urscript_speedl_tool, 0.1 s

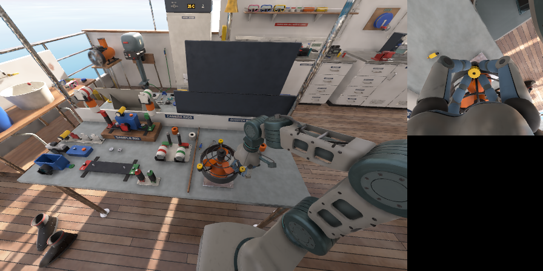R 183 565 342, 0 100 0, -100 0 -3, 31, tips 0 -25 157, 25 0 157, 0 24 157, -25 0 157. Base. Head 9 45. Camera 734, 0 71 71, 100 0 0

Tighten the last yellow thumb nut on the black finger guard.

speedl(in_tool([0.000, 0.000, -0.061, 0.00, 0.00, 0.00]), a=5)
rq_move(204)
set_thumb([0.000, 0.000, 0.000])
set_index([0.013, 0.000, 0.000])
set_middle([0.000, 0.012, -0.001])
set_ring([0.000, 0.000, 0.000])
set_base([0.000, 0.000, 0.00])
set_head([0.00, 0.00])
